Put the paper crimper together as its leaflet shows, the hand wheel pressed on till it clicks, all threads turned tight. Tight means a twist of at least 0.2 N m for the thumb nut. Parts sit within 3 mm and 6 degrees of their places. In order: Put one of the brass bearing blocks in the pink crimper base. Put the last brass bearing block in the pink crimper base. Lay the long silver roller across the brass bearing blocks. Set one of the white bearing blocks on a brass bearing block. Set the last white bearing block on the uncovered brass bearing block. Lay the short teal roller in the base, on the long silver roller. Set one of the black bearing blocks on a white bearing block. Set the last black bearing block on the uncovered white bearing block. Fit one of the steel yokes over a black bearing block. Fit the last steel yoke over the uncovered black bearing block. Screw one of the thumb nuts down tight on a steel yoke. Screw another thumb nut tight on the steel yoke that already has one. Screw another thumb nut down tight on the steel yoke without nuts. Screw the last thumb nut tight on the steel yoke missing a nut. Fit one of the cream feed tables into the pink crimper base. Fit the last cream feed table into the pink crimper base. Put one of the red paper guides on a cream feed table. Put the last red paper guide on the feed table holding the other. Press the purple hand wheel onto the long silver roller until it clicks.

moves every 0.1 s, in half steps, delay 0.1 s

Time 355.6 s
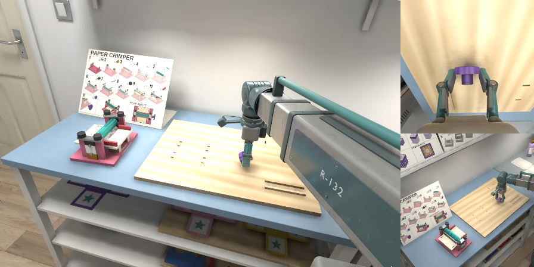C531 R546618410496600501522500598050e551559384

R501498498511500548500
R501498498509500549500
R503498499509500549500
R503498499510500547500
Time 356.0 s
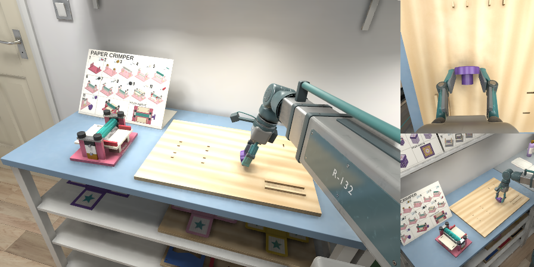C531 R546618410468595507522500598050e564561381

R503500499511500545500
R503506499510500540500
R502514501508500532500
R502514501504500519500
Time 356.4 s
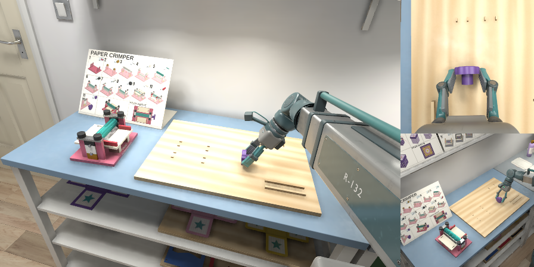C531 R547619410447584512522500598050e574567378

hold
hold
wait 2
R498502499
R498506499
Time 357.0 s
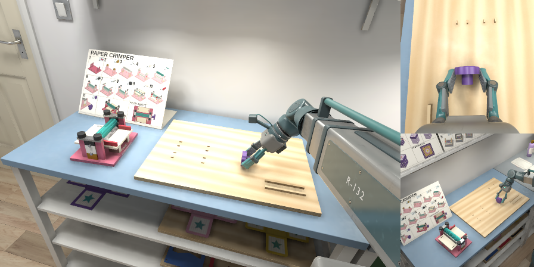C531 R547620410444582512522500598050e576569378

R500508500
hold
hold
R500500500
hold
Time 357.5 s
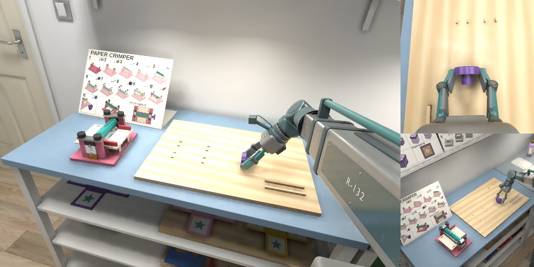C531 R547621410444582512522500598050e576569378

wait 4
R500500500500500500517
hold
hold
hold
